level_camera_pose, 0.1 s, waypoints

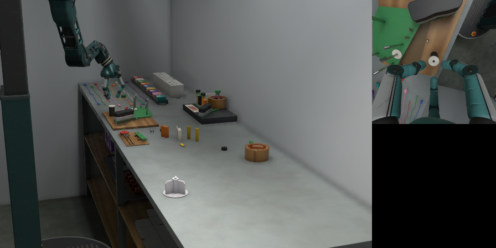R -372 607 2683, 0 100 0, -100 0 -9, 40, tips 0 -28 152, 24 14 153, -25 14 153. Base. Camera 1526, 0 27 96, 100 0 0
R407652921500600500400500491040t500500500i500500500m500500500 B500500500

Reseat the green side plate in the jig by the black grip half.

R419655911496600498415497553047t500496500i504502500m497502500
